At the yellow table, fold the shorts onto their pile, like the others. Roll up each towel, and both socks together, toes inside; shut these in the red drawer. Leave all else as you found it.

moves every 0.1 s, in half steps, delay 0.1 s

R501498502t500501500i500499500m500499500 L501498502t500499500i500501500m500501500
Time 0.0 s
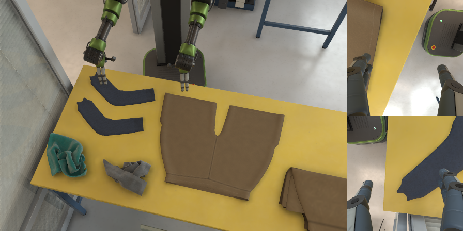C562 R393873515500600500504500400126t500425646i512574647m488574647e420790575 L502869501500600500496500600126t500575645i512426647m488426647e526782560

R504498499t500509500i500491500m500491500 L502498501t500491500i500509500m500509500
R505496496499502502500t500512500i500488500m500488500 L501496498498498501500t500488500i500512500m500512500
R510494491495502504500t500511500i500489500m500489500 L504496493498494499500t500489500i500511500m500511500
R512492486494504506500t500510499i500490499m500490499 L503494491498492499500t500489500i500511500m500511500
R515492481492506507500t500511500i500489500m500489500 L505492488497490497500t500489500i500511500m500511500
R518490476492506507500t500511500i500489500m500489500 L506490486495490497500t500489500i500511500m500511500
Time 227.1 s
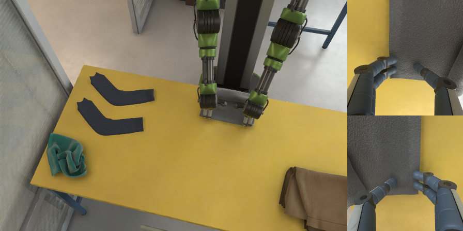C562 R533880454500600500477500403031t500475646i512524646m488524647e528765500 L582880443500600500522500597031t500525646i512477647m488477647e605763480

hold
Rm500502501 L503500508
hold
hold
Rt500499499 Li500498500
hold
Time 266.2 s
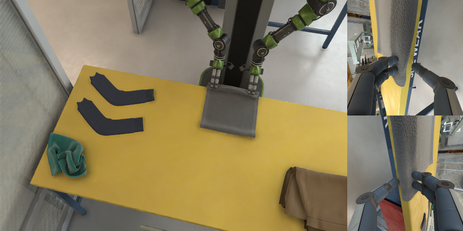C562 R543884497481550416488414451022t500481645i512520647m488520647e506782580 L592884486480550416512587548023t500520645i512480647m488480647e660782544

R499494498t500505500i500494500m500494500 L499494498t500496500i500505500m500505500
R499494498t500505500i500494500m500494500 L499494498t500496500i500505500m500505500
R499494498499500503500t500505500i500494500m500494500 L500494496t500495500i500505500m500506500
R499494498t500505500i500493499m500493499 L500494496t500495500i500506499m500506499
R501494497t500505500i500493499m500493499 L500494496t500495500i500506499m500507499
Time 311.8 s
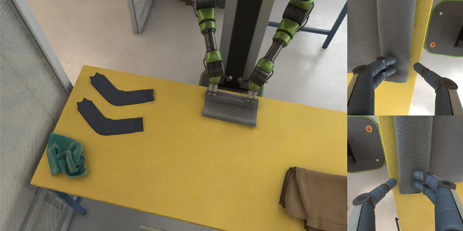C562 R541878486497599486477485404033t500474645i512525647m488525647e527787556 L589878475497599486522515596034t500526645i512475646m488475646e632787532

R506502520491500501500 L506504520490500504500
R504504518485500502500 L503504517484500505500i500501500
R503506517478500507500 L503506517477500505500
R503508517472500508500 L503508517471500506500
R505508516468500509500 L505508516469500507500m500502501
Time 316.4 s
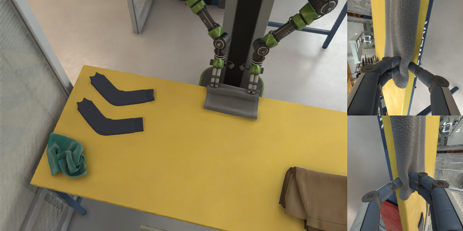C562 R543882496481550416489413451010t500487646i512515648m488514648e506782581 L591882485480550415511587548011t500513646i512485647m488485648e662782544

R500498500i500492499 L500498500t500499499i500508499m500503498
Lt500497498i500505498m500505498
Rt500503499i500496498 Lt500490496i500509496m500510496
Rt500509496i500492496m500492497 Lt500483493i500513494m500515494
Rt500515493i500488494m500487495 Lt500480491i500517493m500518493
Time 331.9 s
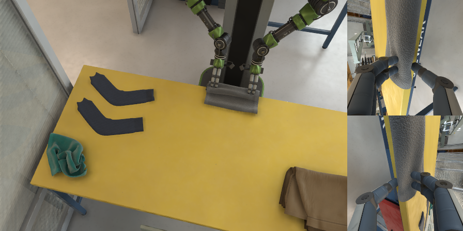C562 R543882497480550416489414451021t500480645i512519647m488519647e506782580 L591882486481550416511587549023t500519645i512479647m488480647e662782544

R499496498t500505500i500493499m500494499 L500496500t500495500i500506500m500506500
R500496500499500498500t500506499i500493499m500493499 L500496500t500495500i500506499m500507499
R500496500t500506500 L500496500t500494500i500507499m500508499
R500496500t500505500i500494500m500494500 L500496500t500494500i500508499m500508499
R499496498t500506500i500493499m500493499 L501494497t500498499m500508499
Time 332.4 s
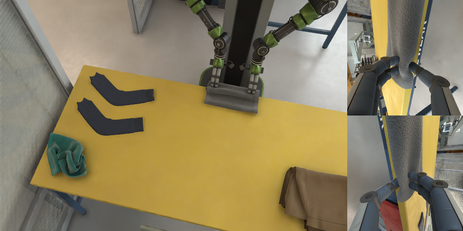C562 R543881497481550416488414451010t500486646i512513648m488514647e505782581 L591881486480550416511587549015t500515647i512482648m488484648e662782544

Rt500502499i500492499m500493499 Lt500492497i500507498m500507497
Ri500491498m500491498 Lt500485494i500512496m500512495
Ri500496498 L500500500t500480491i500516493m500516493
R500500500i500495498m500496498 Lt500481491
Rt500509496i500491496m500492496 Lm500515494
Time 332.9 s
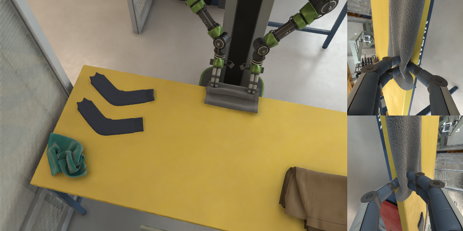C562 R543881497481550416488413451009t500485646i512511648m488511648e505782581 L591881485480550416511587549007t500510645i512485647m488487647e662782545

Rt500515494i500486494m500488494
Rt500519492i500483493m500484493
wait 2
R500496500504500500500i500484493 L502496499506500499500
R499490498511500498500 L501490497512500497500
R497482495521500496500 L500482493521500496500
R496476490529500494500 L497476492529500494500
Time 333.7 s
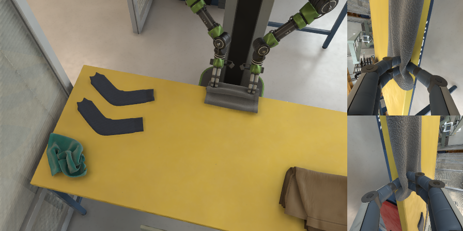C562 R543880496481553417488415448005t500488645i512510648m488510647e506781583 L591880485481554418512584552006t500510645i512486647m488487647e662781547

R496472486535500492500 L497472488535500492500
R497472483537500491500 L496472486537500491500
R497474480539500490500 L496474482539500490500
R496476479539500490500 L494476480539500490500
R494476475540500492500 L494478475539500490500
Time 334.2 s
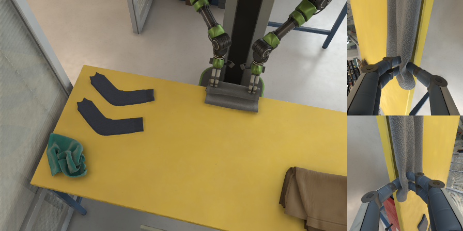C562 R542876494484571431484430431005t500487645i512509648m488510647e512782586 L591876483484571432516570570006t500510645i512486647m488488647e658782552

R493478474540500492500 L493478474540500492500
R493480469540500492500 L493482469539500490500
R491484468539500490500 L491484468539500490500
R491488468539500490500 L491488468539500490500
R491492468539500490500 L491492468540500489500
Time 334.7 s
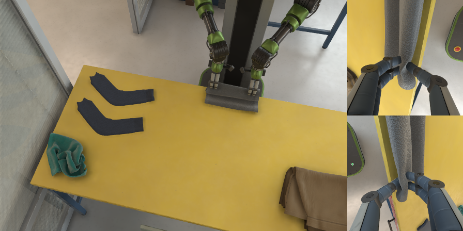C562 R541872489489588454481453414005t500487646i512509647m488509647e522785577 L590872478489588455520547586006t500510645i512486647m488488647e646785549

R493496467541500491500 L493496467540500489500
R492498465541500491500 L493498467542500488500
R490498466541500491500 L493498467540500489500
R490498466540500492500 L491498468539500490500
R491500468537500491500 L493500469537500491500
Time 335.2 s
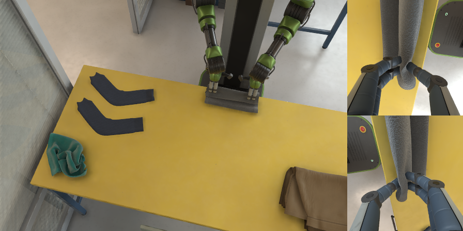C562 R540871482496599485478484404004t500486646i512508647m488508647e527786552 L588872471496599485523515596006t500510645i512487646m488489647e630786529

R493500469532500491500 L494502471532498491500
R492506472529500494500 L494506471528500492500
R493508474525500494500 L493508474525500494500
R494514475521500496500 L494512475522500493500
R493514478518502496500 L496514479518500496500
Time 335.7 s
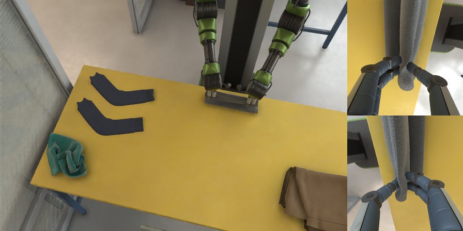C562 R538872476501600505478505403004t500486646i512508647m488508646e528783535 L587873465501600506523494597006t500510645i512487646m488489647e622783514

R495514484515502498500 L497514483514500496500
R497510488 L498510489
R499506494504500500500 L500506496504500500500
hold
L501500502
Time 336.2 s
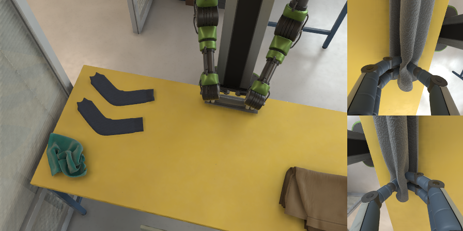C562 R538875472503599515477515404004t500486646i512508647m488508646e528778522 L586875462503599515523485596006t500510645i512487646m488489647e616779502

hold
hold
B500499500
B500493500
B500481500
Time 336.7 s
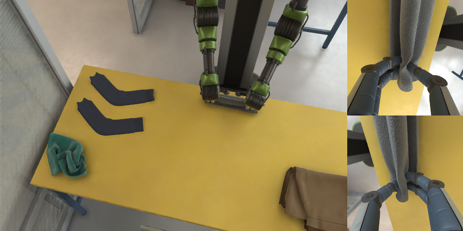C562 R537875472503599515478516404004t500486646i512508647m488508646e527778521 L586875462503599516523484596006t500510645i512487646m488489647e615778502

B500468500
R490500506 B500456500
B500448500
B500443500
B500441500
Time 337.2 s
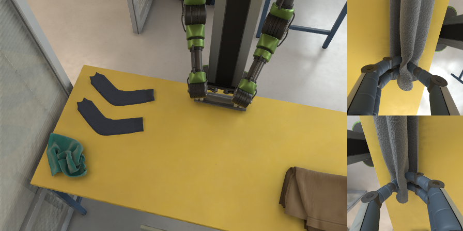C562 R520875476503599515478515404004t500486646i512508647m488508646e510778525 L568875466503599516523484596006t500510645i512487646m488489647e598778506

B500444501
B500450501
B500459500
B499469500
B499482500
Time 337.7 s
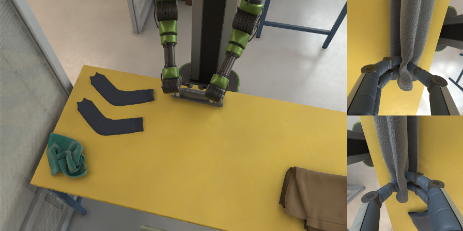C562 R491875483503599515478515404004t500486646i512508647m488508646e483778532 L540875473503599515522484596006t500510645i512487646m488489647e570778512

hold
hold
hold
hold
hold
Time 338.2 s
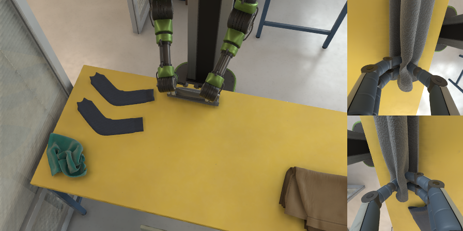C562 R488875484503599515478515404004t500486646i512508647m488508646e478778533 L536875474503599516522484596006t500510645i512487646m488489647e566778513

hold
hold
hold
hold
hold
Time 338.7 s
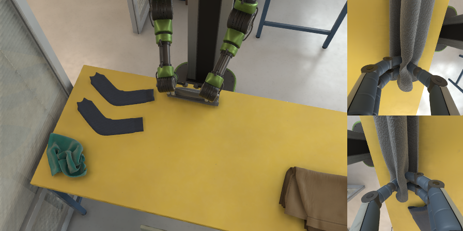C562 R487875484503599515478515404004t500486646i512508647m488508646e478778533 L536875474503599515522484596006t500510645i512487646m488489647e566778513

R501498502
hold
hold
hold
hold
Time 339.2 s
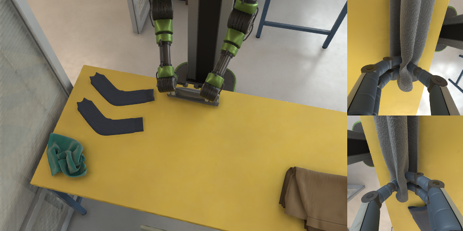C562 R488875484503599515478515404004t500486646i512508647m488508646e478778533 L536875474503599516522484596006t500510645i512487646m488489647e566778513

hold
R496500498 L496498498
R491500494 L491498494
R486500490 L488498489
R484500486 L486498485
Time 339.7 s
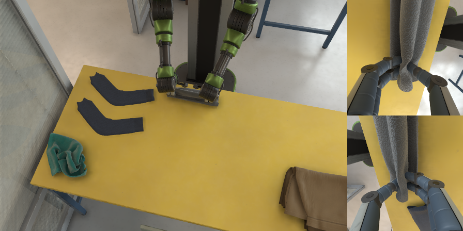C562 R487875483503599515478516404004t500486646i512508647m488508646e478778531 L535875473503599516522484596006t500510645i512487646m488489647e565777512

R484500486 L485498483
R484500486 L484498486
R484500486 L484498486
R483500487 L485498488499500498500
R485498488 L486498485
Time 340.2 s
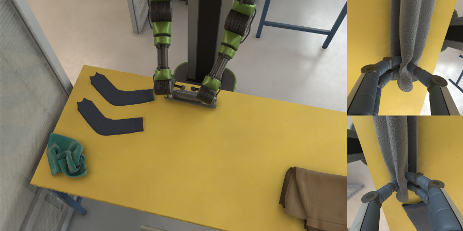C562 R484875480503599515478516404004t500486646i512508647m488508646e477776528 L532875469503599516522484596006t500510645i512487646m488489647e562775507

R486498490 L488498489
R491500494 L492498491
hold
hold
L502498503
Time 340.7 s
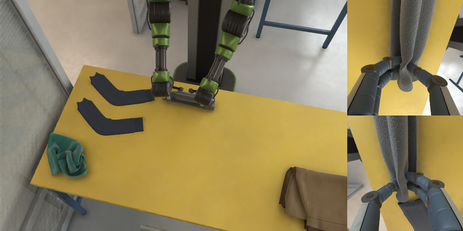C562 R482875478503599515478516404004t500486646i512508647m488508646e476774524 L530875467504599515522484596006t500510645i512487646m488489647e558771502

hold
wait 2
Rt500515492i500489495m500490495 Lt500487493i500510496m500511495
Rt500504496i500501498m500501498 Lt500498497i500501498m500501498
R499498503t500492499i500514500m500514500 Lt500512500i500491500m500489500
Rt500487500i500518500m500518501 Lt500516501i500488501m500486501
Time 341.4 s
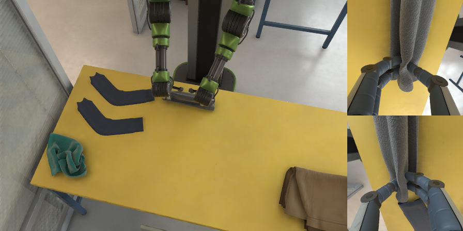C562 R482875478503599515478516404006t500485645i512508646m488508646e476773524 L530875467504599515522484596007t500511645i512486646m488488646e558771502

Rt500486501i500517500m500517501 Lt500516501i500488500m500486500
Rt500489500i500509500m500509500 Lt500511500i500493500m500492500
Rt500496500i500503500m500503500 Lt500503500i500498500m500497500
Rt500501500
Rt500505499i500497499m500497499 Lt500495499i500503499m500503499
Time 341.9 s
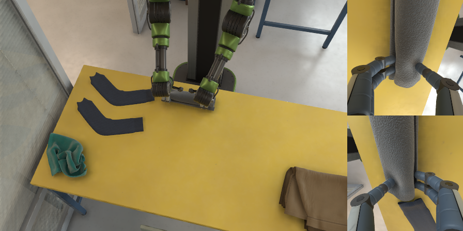C562 R481875478503599515478516404038t500471645i512527646m488527647e476774524 L530875467504599515522484596038t500528645i512473647m488473647e558771502

Rt500511497i500493498m500492498 L501498502t500490497i500507498m500508498
R500498500t500515495i500488497m500487497 L500498500t500486496i500511497m500511497
Rt500511497i500491498m500491498 Lt500491498i500507499m500508499
R499496498t500504500i500496500m500496500 L500496500498500501500t500497500m500503500
R499496498499500498500t500499502 L499496498t500501501i500501501
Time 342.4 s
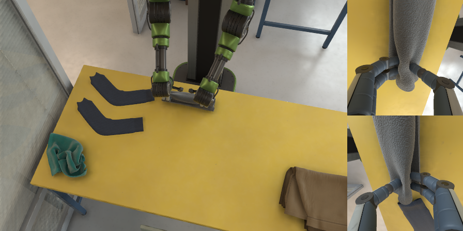C562 R481875478503599515478516404014t500485641i512516644m488516644e476773523 L530875467504599515522484596017t500517642i512482644m488483645e558771502

R499496498t500497502i500501501m500501501 Lt500502502i500500501m500500501
R499496498497500499500t500497502i500501501 L501498497t500502501i500499501m500499501
R499498498i500501501m500501501 L501498497498500501500t500502501
R498498497t500498501i500501501 L500498496
R500498496498500501500 L500498496496500500500
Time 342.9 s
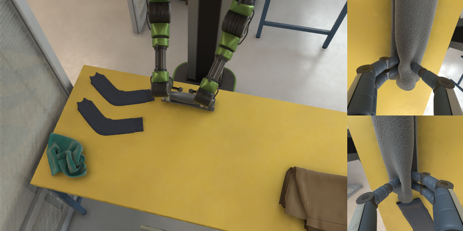C562 R481875477504599514478515404019t500481644i512518645m488517646e476773523 L529875466503599514522485596021t500520644i512481646m488482646e558771502

R499498494496500500500 L499498494496500500500
R499498491494500501500 L499498491494500501500t500501501
R497498488492500503500t500499500 L497498488492500503500m500499501
R497498488492500503500m500501501 L497498488492500503500i500499501
R496498490492500503500i500501501 L498498489492500503500
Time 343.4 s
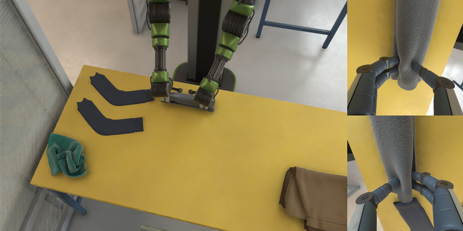C562 R480875474503599510478511403021t500480645i512519646m488518646e476773523 L529875463502599510523490597024t500522645i512481646m488481647e559771502

R499498494492500503500 L500498496492500503500
R499498498494500501500 Lt500499500i500501500m500501500
R501496502496500500500t500500501 L501496502496500500500
R502494503496500500500 L501494502
R500494504 L503492505497500499500
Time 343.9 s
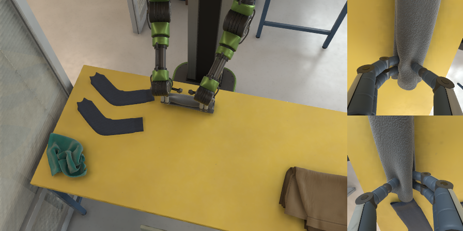C562 R480875473502600507478507403023t500479645i512520647m488519647e476775526 L529875462501600506523494597023t500521646i512480647m488481647e560773505

R500492504i500499500m500499500 L501492506t500499500m500501500
R500490504t500501500 L501490506
R501488506498500501500 L500488504498500501500i500501500
R503488508i500499500m500499500 L501488506497500502500
R503488508498500501500 L503488508
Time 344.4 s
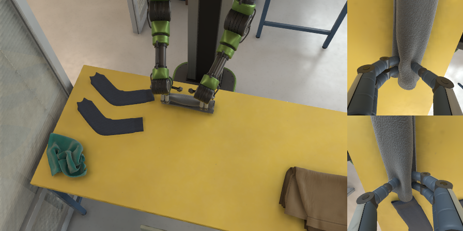C562 R480873474501600505478505403022t500480646i512519647m488518647e476777529 L529873463501600505523495597022t500520646i512481647m488482647e561775508

R501486506496500500500t500501500i500499500 L501486506496500500500t500499500m500501500
R501486506494500501500m500499500 L501486506496500500500
R501484506492500503500i500499500 L501484506494500501500i500501500
R501482506489500502500 L501482506490500504500
R501480506488500503500t500501500i500499500m500499500 L501480506486500504500
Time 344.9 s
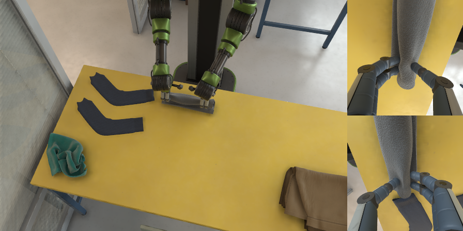C562 R480870474500600502478502403020t500481646i512518647m488517647e476779535 L529871464500600502523498597021t500520646i512482647m488482647e564778513

R503478508483500503500 L503478505483500503500t500499500m500501500
R503474508480500505500t500497500i500503500m500504500 L503474508480500505500
R503472508477500505500t500492500i500509500m500509500 L503472508477500505500i500501500
R503470508475500506500t500492500 L504470510475500506500
R503470508472500508500 L503470508472500508500
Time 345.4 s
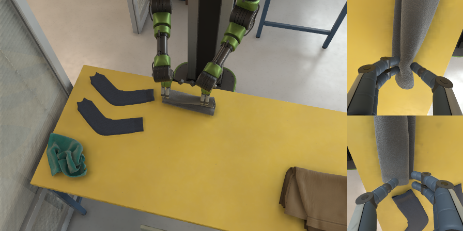C562 R481865475497599487478486403031t500475646i512524647m488523647e477784549 L529865465497599486522514596020t500519646i512482647m488483647e571783526

R502468511469500507500 L503468508469500507500t500499500m500501500
R502466511468500508500 L503466508468500508500
R502464511468500508500 L503464508468500508500i500501500
R503464508468500508500 L503464508468500508500
R503470508471500506500 L501468506471500506500t500499500
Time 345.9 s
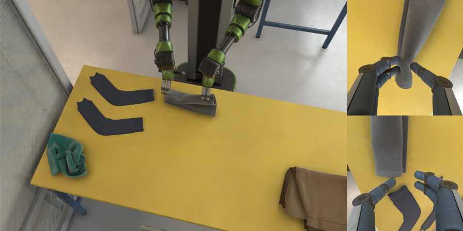C562 R481859476492594467479466408036t500473646i512526647m488526647e477786562 L529859465492594467521534592019t500519646i512483647m488484647e577786537

R501476506477500505500 L501476506475500506500t500502500i500497500m500496500
R500484504483500503500 L502484503t500509500i500491500m500490500
L499492503492500503500
R501496502
hold
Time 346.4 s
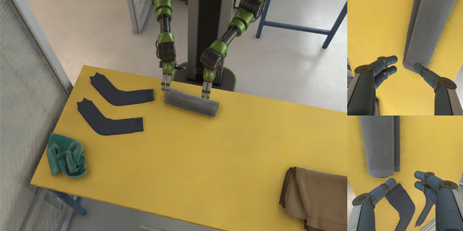C562 R481855477490588454480453414036t500473646i512526647m488526647e476787572 L529855466489589455520547586033t500526646i512476647m488475647e582787545

L501498502
hold
hold
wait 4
B501498500
R500498504 B506491500
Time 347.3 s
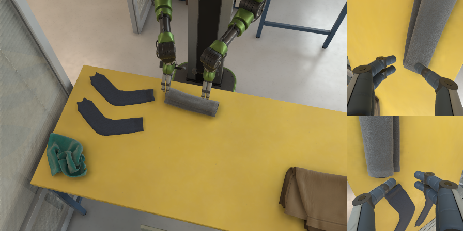C562 R481855477490588454480453414036t500473646i512526647m488526647e476787573 L529855466489588455520547586036t500527646i512474647m488474647e583787545

B512481500
B518471500
B524463500
B529456500
B532450500
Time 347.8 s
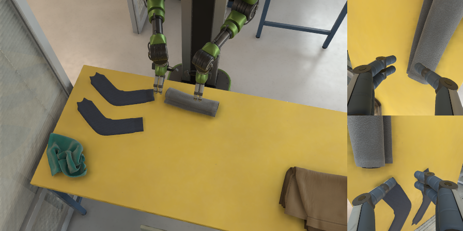C562 R466854472490588454480453414036t500473646i512526647m488526647e458787566 L514854460489588454520547586036t500527646i512474647m488474647e564787538

B533446500
B535445500
B535445500
B534447500
B531451500
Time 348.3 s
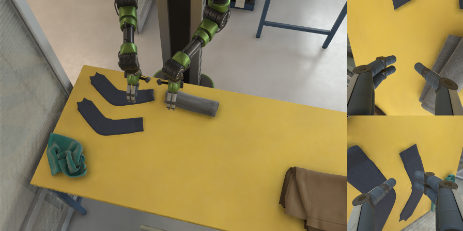C562 R433855460490588454480453414036t500473646i512526647m488526647e425787555 L481855448489588455520547586036t500527646i512474647m488474647e531787527

B528456500
B524463500
R507498503 B519471500
B513480500
B506490500
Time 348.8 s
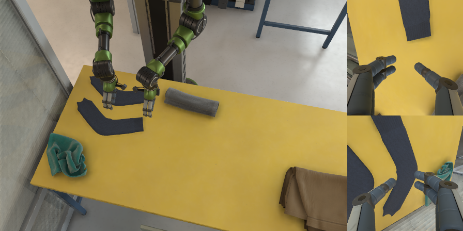C562 R409855451490588454480453414036t500473646i512526647m488526647e404787547 L458855440490589455520547586036t500527646i512474647m488474647e511787520

hold
hold
hold
hold
hold
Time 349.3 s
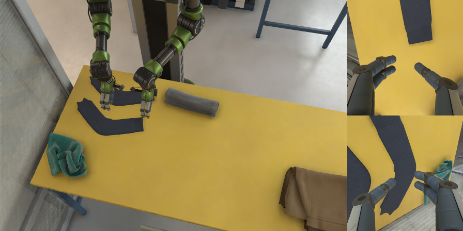C562 R409854451490588454480453414036t500473646i512526647m488526647e404787547 L458854440489588454520547586036t500527646i512474647m488474647e510787519

hold
hold
hold
hold
hold
